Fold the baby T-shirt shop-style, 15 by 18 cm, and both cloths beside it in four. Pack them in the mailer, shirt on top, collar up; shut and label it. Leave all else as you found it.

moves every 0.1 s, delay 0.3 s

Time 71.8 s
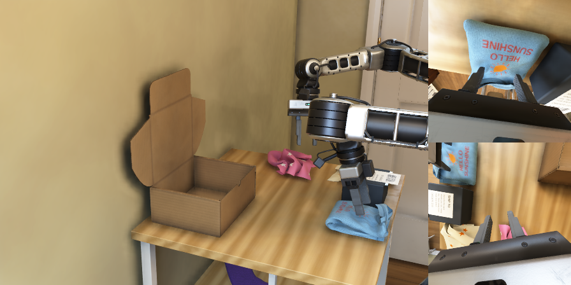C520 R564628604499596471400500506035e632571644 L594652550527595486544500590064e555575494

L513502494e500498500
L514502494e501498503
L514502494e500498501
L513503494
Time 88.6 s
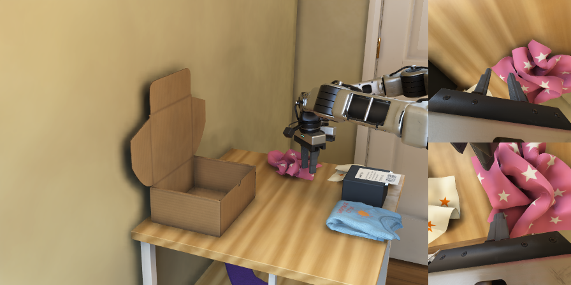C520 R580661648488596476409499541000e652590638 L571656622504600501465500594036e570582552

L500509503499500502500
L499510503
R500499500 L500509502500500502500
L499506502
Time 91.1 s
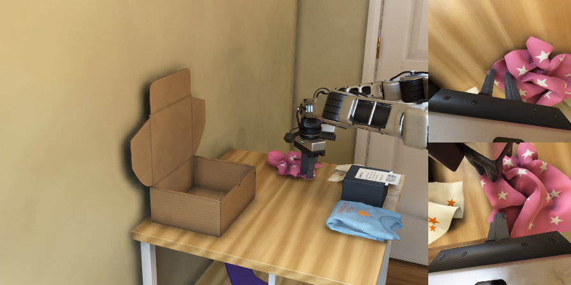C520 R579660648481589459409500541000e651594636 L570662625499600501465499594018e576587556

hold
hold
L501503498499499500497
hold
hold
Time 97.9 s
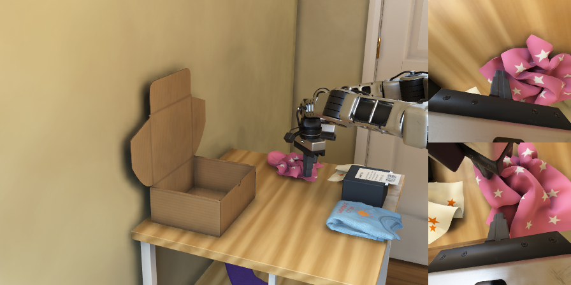C520 R579660648481589459409500541000e651594636 L570662625499600500465500594000e577587556

R502490501503500499514 L501488497500508500514
R502489501503500499500 L502487496500511500500
R502489502504501498513 L502488496500512500513
R502490502504500498500 L503488495500513500500
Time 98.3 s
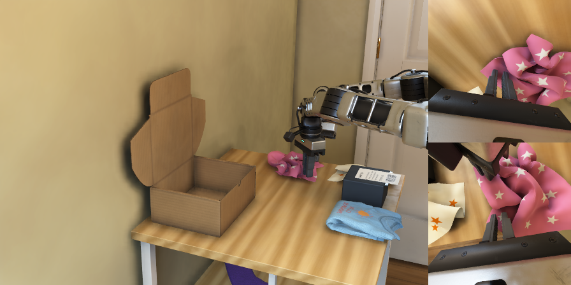C520 R579658648482590460409500541011e652592637 L570660624500600500469500595011e574585555

R501490502504500498507 L503488495499513500507
R501492500503500498500 L503491495499511500500
R501495501502500499500 L503494497500508499500
R501498501 L502497498
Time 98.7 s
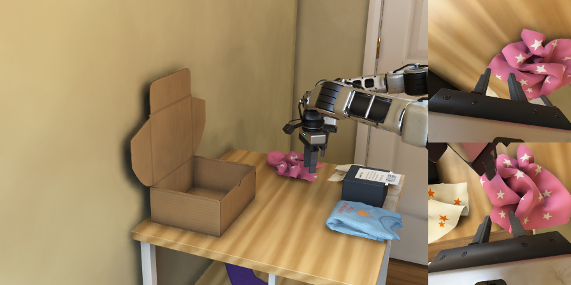C520 R580653649484592465409500541038e654588639 L572655622500600501487499599038e571580553

R500499500501500500500 L501499499500501500500
L500500500
hold
hold
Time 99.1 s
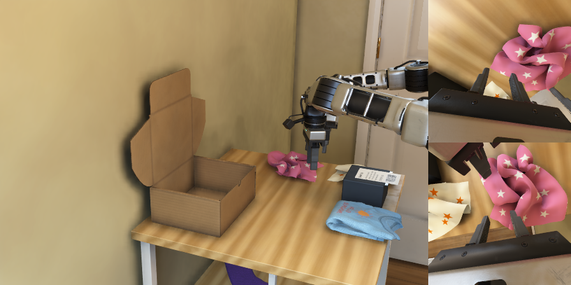C520 R581651649485594469409500542045e654586640 L573652621500600500499500600045e569578551

L502503501500503500500
L504505502500506500496
L505508503500510500500
L505511503500513500497
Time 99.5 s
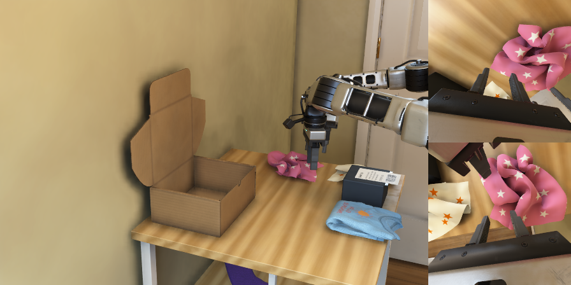C520 R581651649485594469409499542045e655586640 L573651621500600500499500600045e569578551

L505512502500514500500
L504512501500513500500
L503513501500509500500
L502513501500505500500
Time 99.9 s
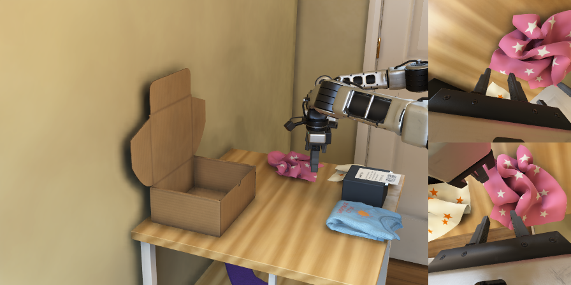C520 R581651649485594469409500542045e655586640 L574655622500600500513500599038e571580553

L501511501500503500500
L500507501500502500500
L500504500
L500502499500501500497
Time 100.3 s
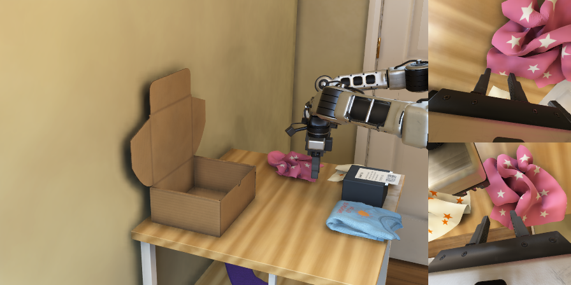C520 R581651649485594469409500542045e655586640 L576661622500600500528500596038e572585554

hold
hold
hold
hold
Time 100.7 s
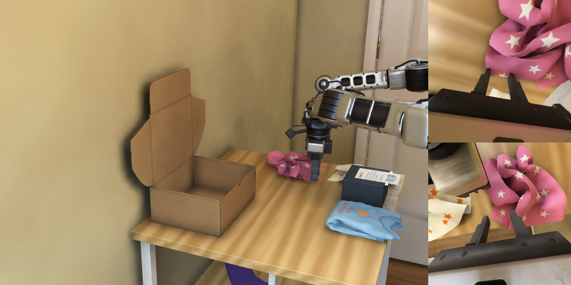C520 R581650649485594469409499542045e655586640 L576662622500600500530500595035e573586554

L500502500500500500497
L500502499
L500502499500500500497
L500502498
hold
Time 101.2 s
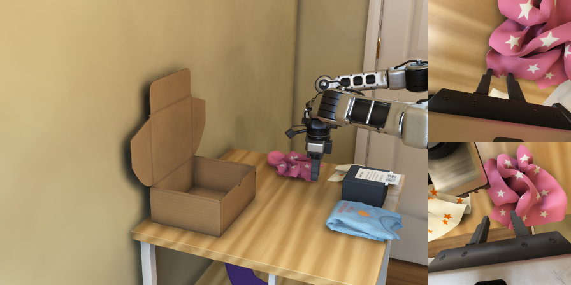C520 R581651649485594469409499542045e655586640 L576662623500600500530500595032e573586554

hold
L500502499499500500496
Le502499501
hold
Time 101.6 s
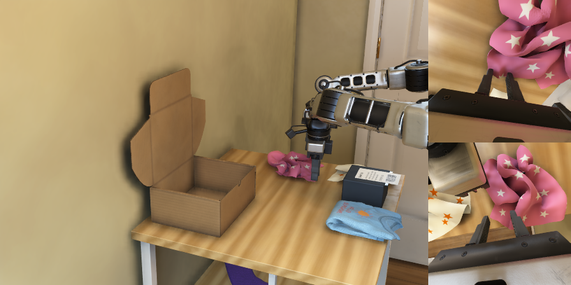C520 R581651649485594469409499542045e655586640 L576662622500600501530499595029e572585553

L500502499
hold
L499502499500499500497
L499502498500499500497
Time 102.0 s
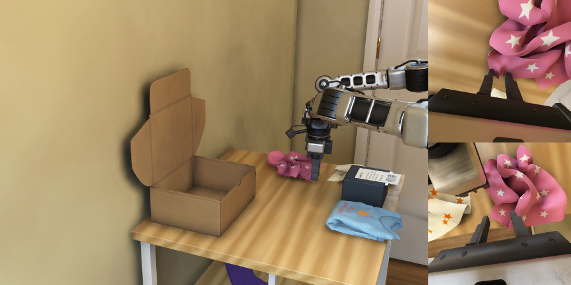C520 R581651649485594469409499542045e655586640 L576662622500600500530500595025e573585554

hold
hold
L500502499499500499496
hold
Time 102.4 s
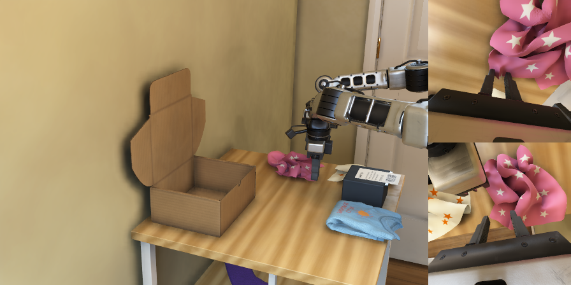C520 R581651649485594469409499542045e655586640 L576662622499600501530499595022e572585553

L500502499
hold
L500502498500500500496
hold
hold
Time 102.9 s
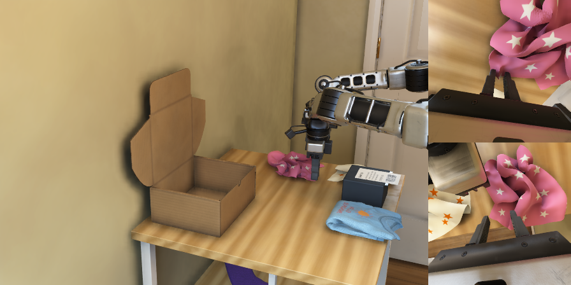C520 R581651649485594469409499542045e655586640 L576662622500600500530500595018e572585553

hold
L499502499499500500496
L499502498
hold
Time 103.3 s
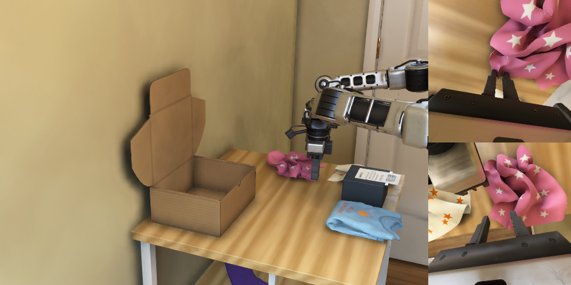C520 R581651649485594469409499542045e655586640 L576662622500600501530499595014e572585553

hold
L500502499500499500497
hold
L500502498500500500495
hold
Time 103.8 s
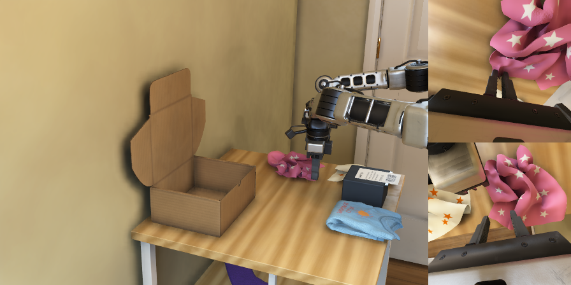C520 R581651649485594469409499542045e655586640 L576662621500600500530500595006e572585553

L499502498
hold
hold
hold
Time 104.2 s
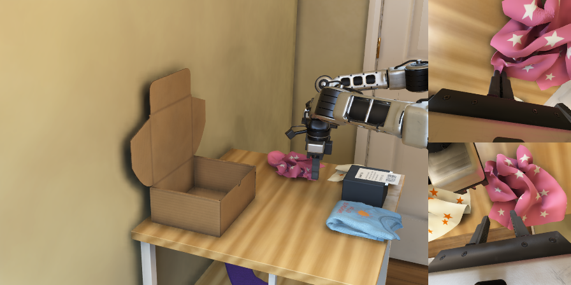C520 R581651649485594469409499542045e655586640 L576662621500600501530499595002e571584553

R500501500501500499500 L499500498
R500502500503500498495 L499496497
R499503500505500498500 L498492495
R500504500506500498494 L497489494
R500504500506500497500 L496490493501500499500
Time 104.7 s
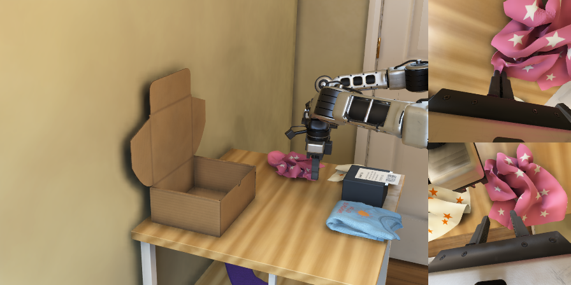C520 R581651649486595470409500542045e655586640 L575662620500600500530500595002e570584552

R500504500506500497500 L496491493502500499500
R499505500506500497500e499498498 L496492492503501499500e486488488
R500505500506500497500e495494498 L496492491504501498500e484489486
R500504500506500497500 L495493490504501498500e484491484
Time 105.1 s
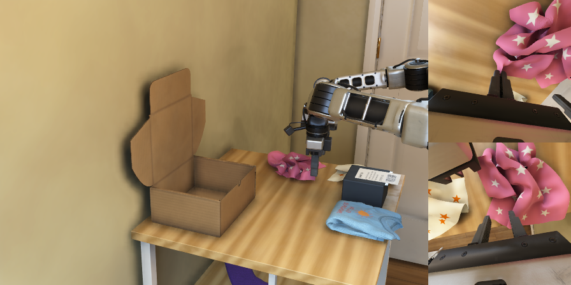C520 R581652649490597479409500542039e654585639 L574657618500600502530498595002e567581550

R499503500506500497497 L495494489504501498500e485490483
R499505499506500497500 L495496488504501498500e486493485
R499505499506500498500 L494496488503501499500e486495482
R500503499505500498500 L495496490503501499500e489496486
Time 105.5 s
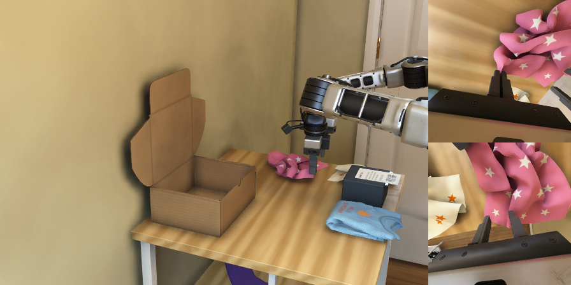C520 R580654649494599488409500542039e652582638 L572654614503600508532492594002e560576543

R500503500504500498500 L497498493
L498500496
hold
L500500500
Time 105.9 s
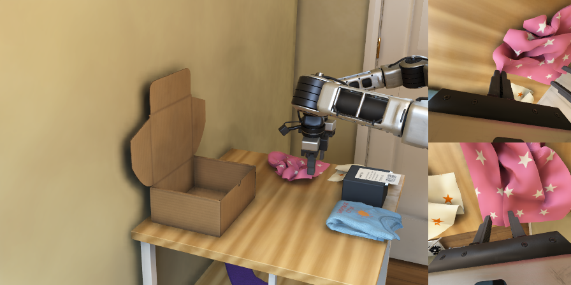C520 R580656649498600496409500542036e650582637 L570652609504599513533487593002e554573536

L500500500501500500500
hold
L500500500
hold
R500500500500499500500
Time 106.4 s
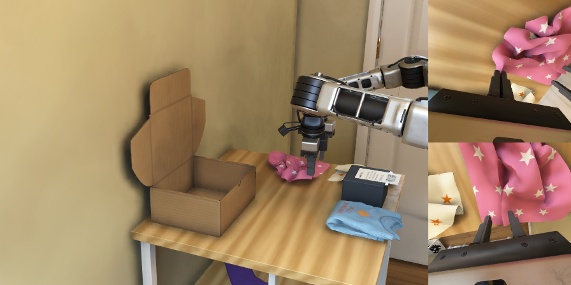C520 R580656649498600497409500542036e649582637 L570652608505599513533486593002e553573535

R501499499500496500500
R502497499500492500500
R503495499501488500500
R504495498501484500500
R504496498501483500500
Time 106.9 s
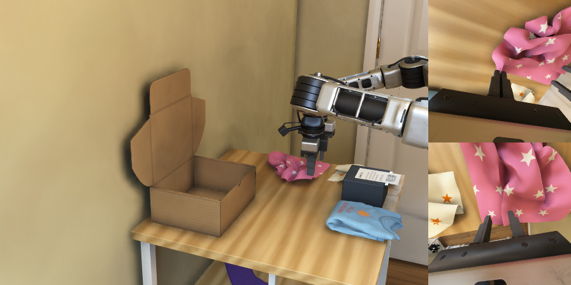C520 R580656649499600497408500539036e649582637 L570652608505599513533486593002e553573535

R504496499501483500500
R504497498501482500500
R504497498501482500500
R503498498500483499500
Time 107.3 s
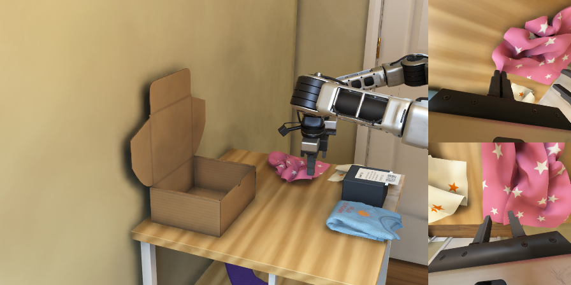C520 R582654648499600498402499518036e651580638 L570652608505599513533486593002e553573535

R503498499500483499500
R503499498501483500500
R504500499501483500500
R503501498500482500500
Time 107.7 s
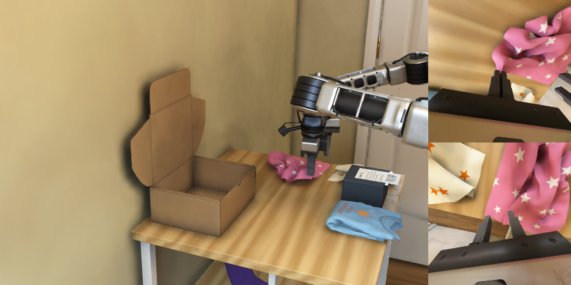C520 R584653647500600499400500491036e653579639 L570652608505599513533486593002e553573535

R503501498500482500500
R503501498500483500500
R503502498500483500500
R503503498500483500500
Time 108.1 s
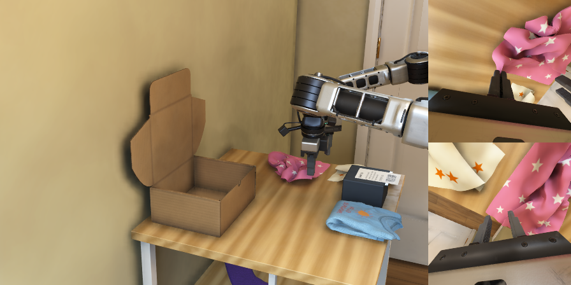C520 R585653647500600500406500465036e654579640 L570652608505599513533486593002e553573535

R503503498500483500500
R503504497500482500500
R502505498500482500500
R502505498500483500500
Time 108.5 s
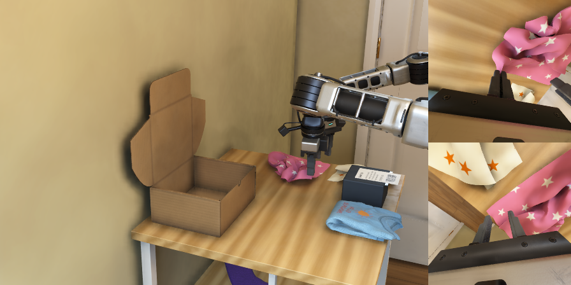C520 R586654646500600500419500441036e656580641 L570652608505599513533486593002e553573535

R503506498500484500500
R502505498500486500500
R501503499500490500500
R500501499500495500500
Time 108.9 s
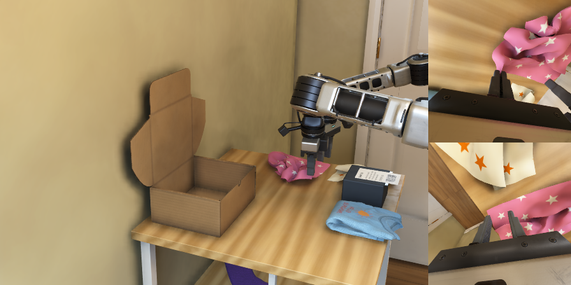C520 R587656645500600500438500422036e657581641 L570652608505599513533486593002e553573535

R500501500
hold
R500500500
R500500500
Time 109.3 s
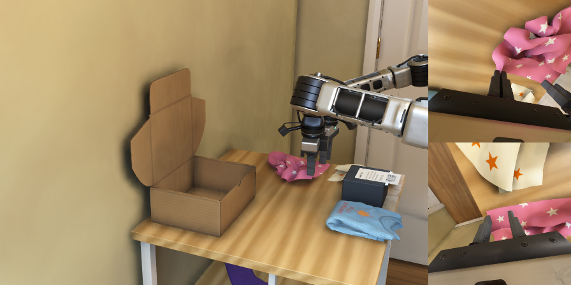C520 R588657644500600500451500413036e657582641 L570652608505599513533486593002e553573535

R500503500
R500507500
R500508500
R500508500
R501508499
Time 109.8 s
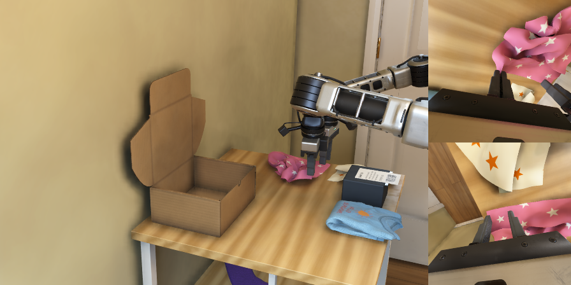C520 R588658644500600500451500413036e657582641 L570652608505599513533486593002e553573535

R501508499
R500505500
hold
hold
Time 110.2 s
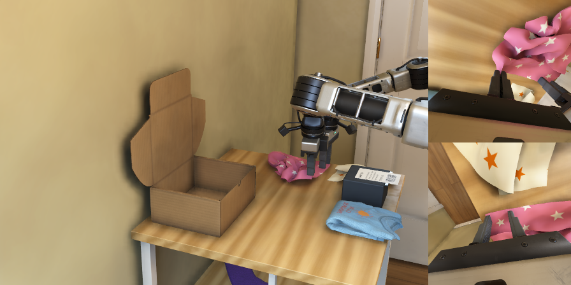C520 R588661644500600500451500413036e657584641 L570652608505599513533486593002e553573535

hold
R500502500500500500496
R499502499500500500490
R499502498
R499502498500500500497
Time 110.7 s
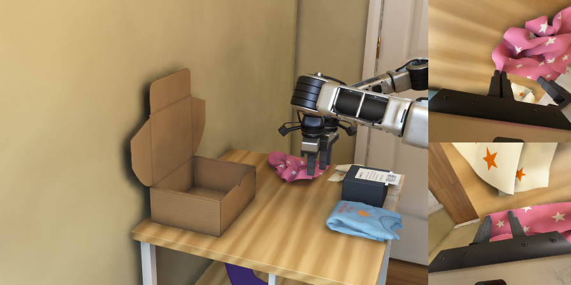C520 R588662644500600500451500413036e657584641 L570652608505599513533486593002e553573535

R499502497500500500490
R499502497500500500497
R499502498499500500506
R499502498
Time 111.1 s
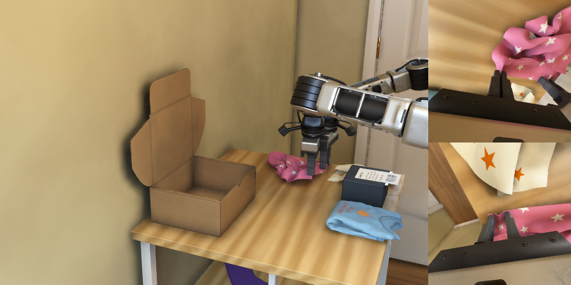C520 R588662643500600500451500413017e656584641 L570652608505599513533486593002e553573535

R499502497500500499495
R499502497500500500490
R499502498500500500495e497497499
R499502498500500500497
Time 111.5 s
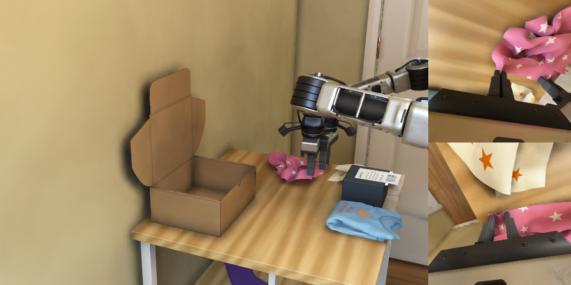C520 R587662643500600500451500413023e656584641 L570652608505599513533486593002e553573535

R499502498
R499502498
R499502497
R499502497499500500495
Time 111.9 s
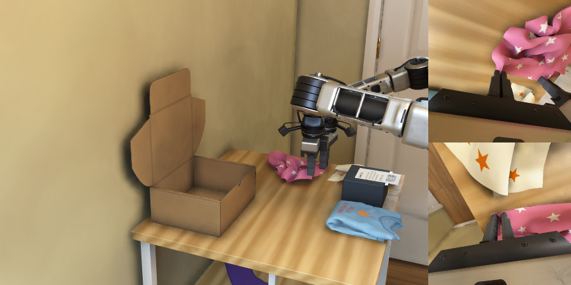C520 R587662642500600500451500413009e655583640 L570652608505599513533486593002e553573535

R499502497
R499502497
hold
hold
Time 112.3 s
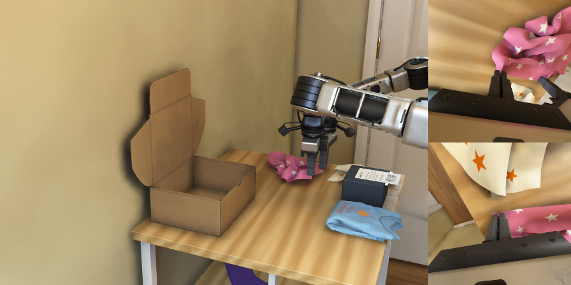C520 R586662641499600500451500413003e655583640 L570652608505599513533486593002e553573535

R500502499500500499490
hold
hold
hold
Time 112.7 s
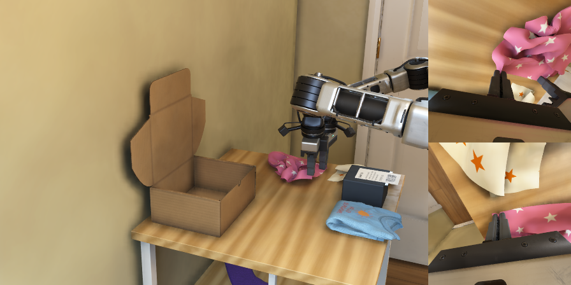C520 R586662641500600500451500413003e654583640 L570652608505599513533486593002e553573535

R499496497499499501500 L499496498
R498489496 L497492496
R496480495498499501500 L496486494500501500500
R496475493497499501500 L496483492
R495473492497499501500 L495482490500501500500
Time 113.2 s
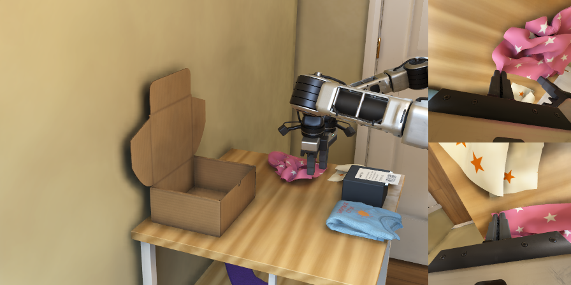C520 R586661640499600499451499413003e654583640 L569651608505599513533486593002e553573535

R495473491497499502500 L494481490500502500500
R495473491497499502500 L494481490
R495474491497499501500 L495480489
R494474490498498501500 L495480489500501500500
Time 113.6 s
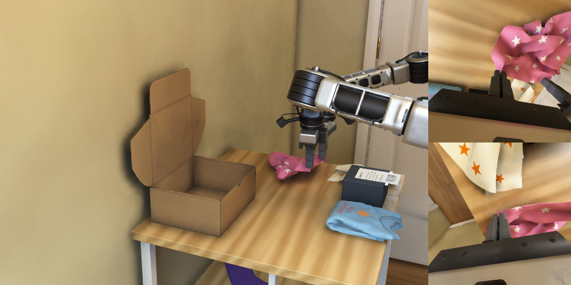C520 R584650637498600496453495412003e655579640 L567644604505599513535486593002e551569530

R494474489498498501500 L494480488499502500500e497487488
R494474489 L495479488e497486486
R494474488499499500500 L495478488500501499500e496489484
R493474487499498500500 L494478487500502499500e496491484
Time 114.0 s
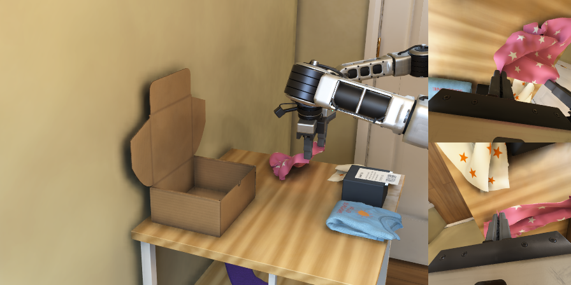C520 R581638633495600492455491411003e655574640 L565635599505599513536486592002e548564524

R494475487498499500500 L494478486e497490484
R494475487498499501500 L495478486500501500500e498489484
R493475486 L494478486500501500500
R493476486499498501500 L494479485500502500500
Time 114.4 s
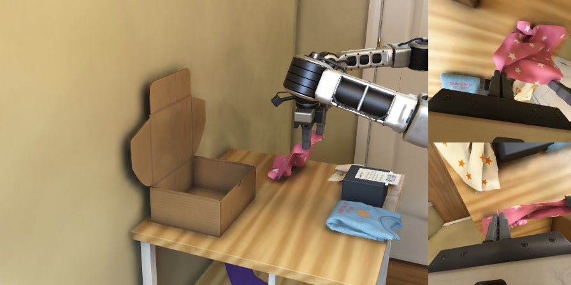C520 R579627627495599490457489411003e653569639 L563625593506599513539486591002e547559518

R493477485 L493480485
R494479485499499500500 L494480484
R494480484 L495481483
R496481482 L496481482
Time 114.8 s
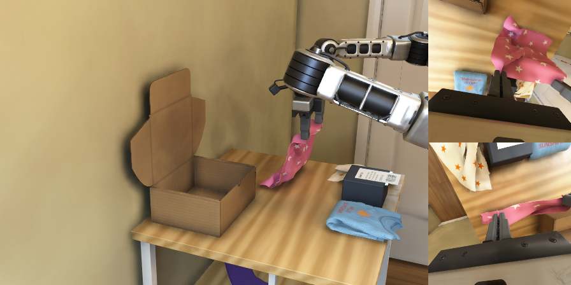C520 R576616621494599488459487410003e651564636 L560616587506599513540486590002e546555510

R498481480 L498482480
R499481479e497486493 L500482478
R501482477 L501482477
R502484476 L502483477
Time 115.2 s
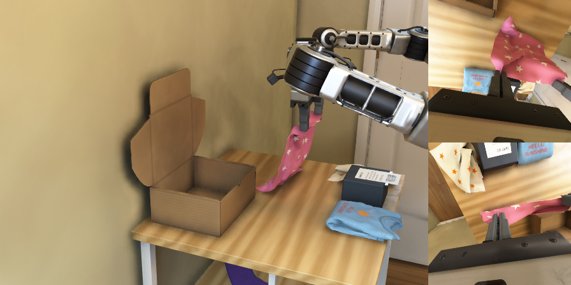C520 R574607614494599487459486410003e648560633 L558607579506599513541486590002e545552502

R502485476 L502484477
R502488480 L502487480
R502491485 L502491485e503496487
R501495492 L501496493
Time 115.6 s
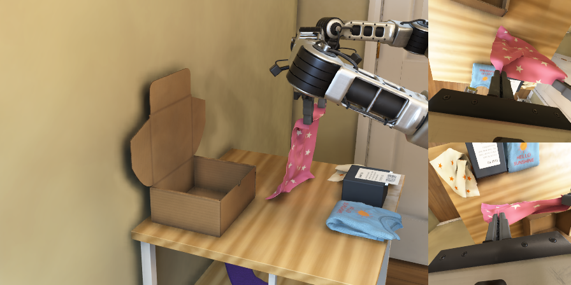C520 R574599603494599488459486410003e646555630 L559600569506599513540486590002e545550492

hold
L499500500
hold
L500500500
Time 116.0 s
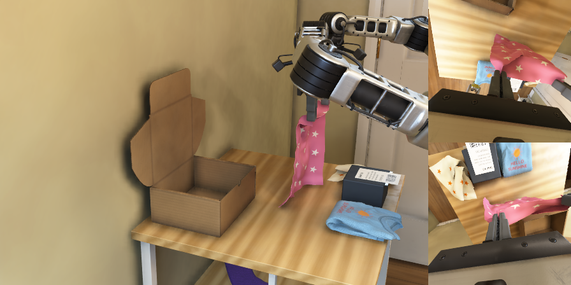C520 R575596598494599488459486410003e645552628 L559596564506599513541486590002e546549486

hold
hold
hold
L500500500500501500500
